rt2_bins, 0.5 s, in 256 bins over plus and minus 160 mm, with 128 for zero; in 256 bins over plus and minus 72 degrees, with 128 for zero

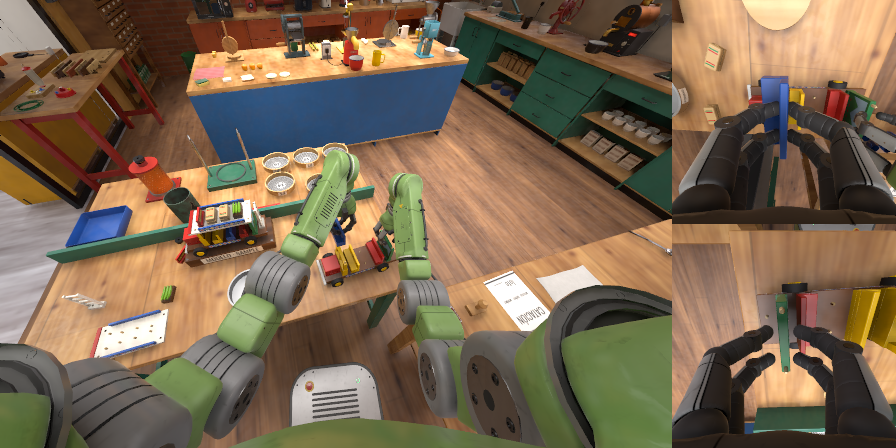R 549 -243 144, -1 2 -100, -20 98 2, 22, tips 19 -19 146, 18 19 147, -18 19 146, -18 -19 147. L 555 -63 224, 0 0 -100, 23 -97 0, 2, tips 19 8 145, 18 -10 145, -18 -9 146, -18 9 145. Base. Camera 109 -9 843, 60 -6 -80, -9 -100 0

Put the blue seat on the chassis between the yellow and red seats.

0 146 83 147 126 127 132 186 128 124 128 128 133 128 128 133 128 128 123 128 120 97 118 129 128 128 255 128 128 128 128 128 128 128 128 128 128 128 128 128 128 128
